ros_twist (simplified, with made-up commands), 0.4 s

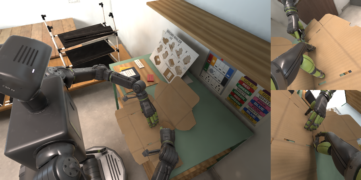R 499 -133 805, 33 13 -94, 36 90 25, 0, tips 33 78 95, 29 109 121, 6 40 64, -10 38 59, -22 38 54. L 464 30 795, 11 -1 -99, -3 100 -1, 96, tips 15 12 123, 21 -105 125, 4 -106 125, -13 -107 122, -28 -104 102. Base. Camera 206 -403 1611, 26 62 -74, 92 -39 -1

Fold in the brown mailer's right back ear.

right_twist: {linear: {x: -0.145, y: -0.050, z: 0.112}, angular: {x: 0.19, y: 0.22, z: -0.28}}
right_gripper: {position: 0.000}
right_thumb: {thumb_x: 0.000, thumb_y: 0.000, thumb_z: 0.000}
right_index: {index_x: 0.000, index_y: 0.003, index_z: 0.001}
right_middle: {middle_x: 0.000, middle_y: 0.000, middle_z: 0.000}
right_ring: {ring_x: 0.000, ring_y: 0.000, ring_z: 0.000}
right_little: {little_x: 0.000, little_y: 0.000, little_z: 0.000}
left_twist: {linear: {x: 0.001, y: 0.000, z: 0.000}, angular: {x: 0.00, y: 0.00, z: 0.00}}
left_gripper: {position: 0.096}
left_thumb: {thumb_x: -0.001, thumb_y: -0.003, thumb_z: -0.001}
left_index: {index_x: 0.002, index_y: -0.003, index_z: -0.002}
left_middle: {middle_x: 0.000, middle_y: 0.000, middle_z: 0.000}
left_ring: {ring_x: 0.000, ring_y: 0.000, ring_z: 0.000}
left_little: {little_x: 0.000, little_y: 0.000, little_z: 0.000}
cmd_vel: {linear: {x: 0.000, y: 0.000}, angular: {z: 0.000}}
